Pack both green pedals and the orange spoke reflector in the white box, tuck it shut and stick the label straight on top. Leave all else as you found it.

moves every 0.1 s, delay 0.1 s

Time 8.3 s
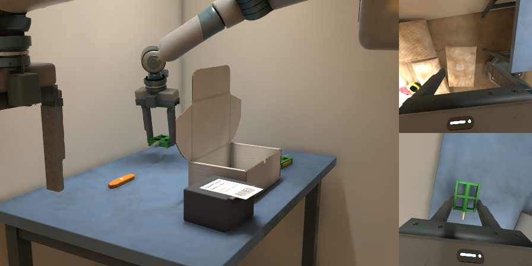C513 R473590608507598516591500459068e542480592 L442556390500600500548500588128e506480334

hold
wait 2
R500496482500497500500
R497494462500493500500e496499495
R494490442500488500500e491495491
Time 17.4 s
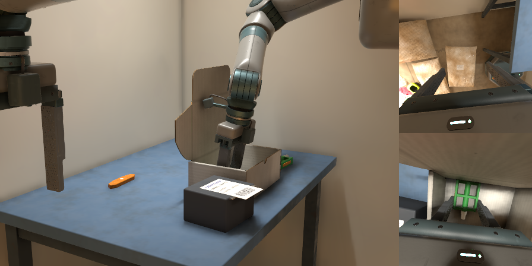C513 R519601536485598509551500586068e553490599 L442557390500600500548500588128e506480334

hold
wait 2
R501499500500499500510
R501499500500499500508
R501499500
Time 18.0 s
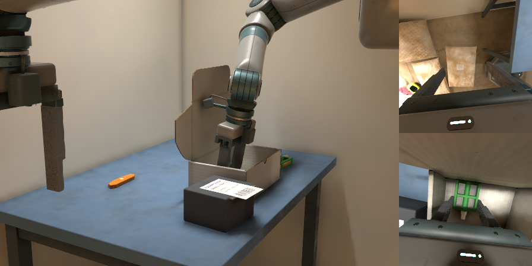C513 R519601536485599509551500586078e553490599 L442556390500600500548500588128e506480334

hold
R501491500
R501475500
R501461500e497474507
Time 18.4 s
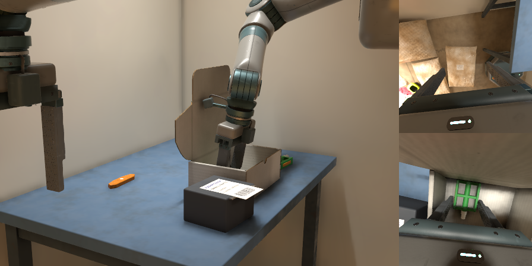C513 R519601536485599508550500586076e553490599 L442556390500600500548500588128e506480334

R501454500e496467508
R502452501e496464507
R501452501
R502461501
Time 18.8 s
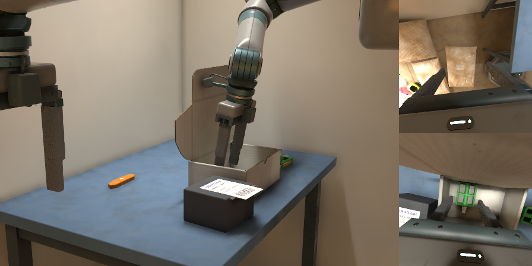C513 R519586536485598508550501586076e552480602 L442557390500600500548500588128e506480334

R501477500
hold
hold
hold
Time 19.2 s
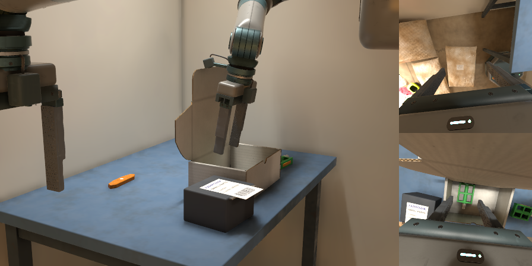C513 R519576536485598508550500586076e552473604 L442556390500600500548500588128e506480334

B500500499
B496502492
B489506480
B481512465
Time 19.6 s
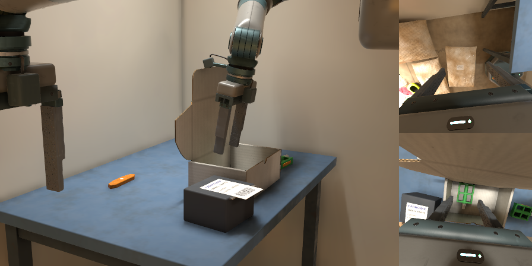C513 R520576537485599509551500586076e553473603 L442557391500600500549500587128e506480334

B474516451
B468520440
B464523432
B462525426
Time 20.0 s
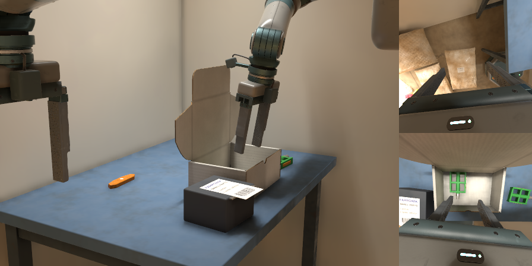C513 R536576537487599511562500578076e578473599 L439556403500600500560500580128e495479339

B462525424
B463525426
B465523431
B468520439
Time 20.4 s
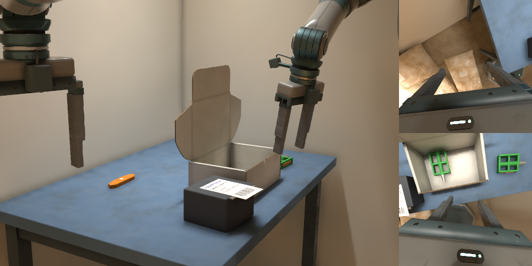C513 R562576534489599513577500563076e616473586 L439556424500600500576500565128e479480350

B474516449
B480512462
B488507477
hold
